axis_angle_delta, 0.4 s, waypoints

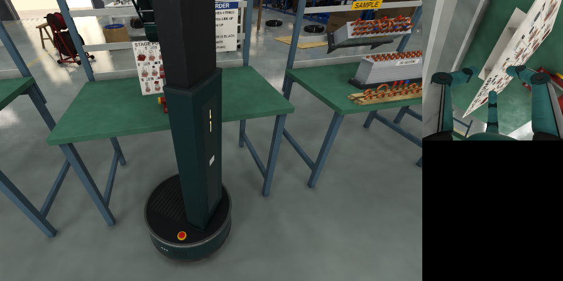R 338 -467 1077, 11 -13 -98, -64 75 -17, 60, tips 0 -39 152, 33 19 153, -33 19 152. Base. Camera -502 613 1328, 37 -70 -62, -89 -45 -3

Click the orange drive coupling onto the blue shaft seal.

position: -0.4 0.1 -4.1; rotation: -0.09 -1.00 -0.01 0.2; gripper: 6.0; thumb: 0.0 0.0 0.0; index: 0.0 0.0 0.0; middle: 0.0 0.1 0.0
base: -0.1 0.0 -0.1
